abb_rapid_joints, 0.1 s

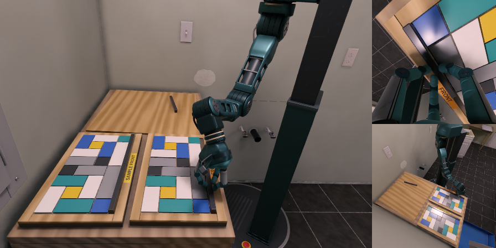R joints -87 34 77 36 -93 121, 43 507 47, 0 0 -100, 90 -44 0, 18, tips 0 -16 151, 17 10 152, -13 8 151. Torso joints 663. Base. Camera -156 1027 565, 45 -75 -49, -84 -54 6
MoveAbsJ [-86.8,34.0,77.4,36.5,-92.7,121.1], vmax, fine, tool0;
g_MoveTo 17.6;
Set_thumb [0.0,-15.8,151.2];
Set_index [17.4,10.0,152.5];
Set_middle [-13.3,7.7,151.1];
Set_torso [663.2];
Set_base [0.0,0.0,0.0];

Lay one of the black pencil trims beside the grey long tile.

MoveAbsJ [-86.8,34.1,77.4,36.5,-92.6,121.0], vmax, fine, tool0;
g_MoveTo 22.0;
Set_thumb [0.0,-21.4,151.7];
Set_index [17.9,10.1,152.0];
Set_middle [-17.8,10.7,151.6];
Set_base [-0.1,0.0,0.0];
